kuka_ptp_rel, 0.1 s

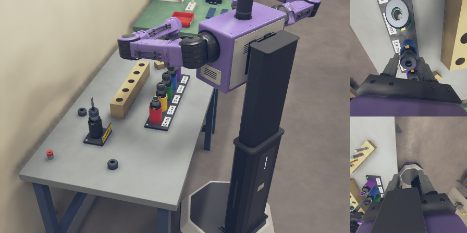R joints 145 96 44 120 -46 -125 112, 390 -420 273, 0 0 -100, -68 -73 0, 54. L joints 79 22 87 98 -69 -102 31, 446 10 142, 0 0 -100, 98 21 0, 50. Torso joints 828. Base. Camera -848 1182 1125, 59 -55 -60, -67 -74 1

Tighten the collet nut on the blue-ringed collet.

R: PTP_REL {A1 0.02, A2 -0.05, A3 0.04, A4 -0.04, A5 0.10, A6 -0.06, A7 0.04}
L: PTP_REL {A1 0.76, A2 -0.23, A3 -0.78, A4 -0.26, A5 0.42, A6 0.74, A7 11.27}
